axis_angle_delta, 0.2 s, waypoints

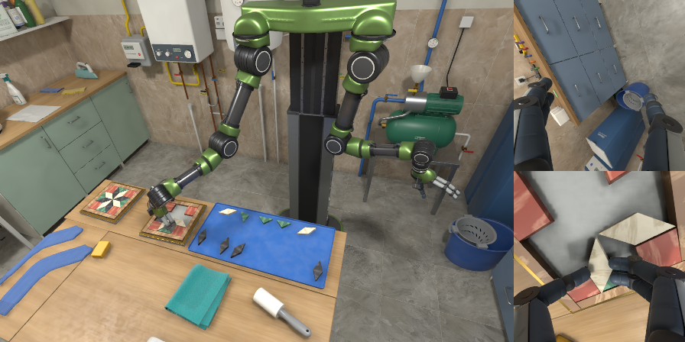R 553 -546 876, 1 0 -100, 36 93 0, 23, tips 0 -20 129, 12 20 131, -12 20 130. L 156 584 952, 17 68 -71, -48 -58 -66, 126, tips 0 75 145, 12 -74 147, -12 -74 147. Base. Camera 1182 211 1874, -70 -30 -65, -32 94 -9

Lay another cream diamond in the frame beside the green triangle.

right position: -0.1 0.0 0.0; rotation: 0.13 -0.17 0.98 0.6; gripper: 0.8; thumb: 0.0 0.6 -0.3; index: 0.0 -0.5 -0.2; middle: 0.0 -0.6 -0.2
left position: 0.0 0.0 0.0; rotation: -1.00 -0.05 -0.03 0.1
base: 0.0 -0.1 0.0
